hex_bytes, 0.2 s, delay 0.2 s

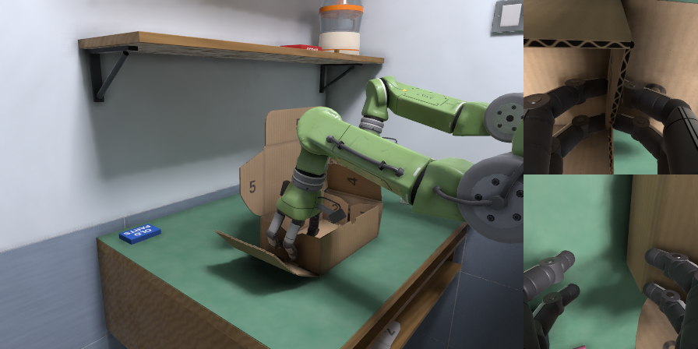R 240 273 926, -28 95 -16, -61 -30 -73, 64, tips 18 -41 147, 18 40 147, -18 40 146, -18 -40 147. L 58 336 681, -18 97 16, -67 0 -74, 0, tips 18 5 145, 18 -9 139, -18 -6 138, -18 7 138. Base. Camera 366, 0 26 97, 100 -1 0

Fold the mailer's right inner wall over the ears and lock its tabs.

81B9178A58627777D87A38008008008008117FD800800800800800800800800800800800800FFF800800800800800800800800800800800800800800800
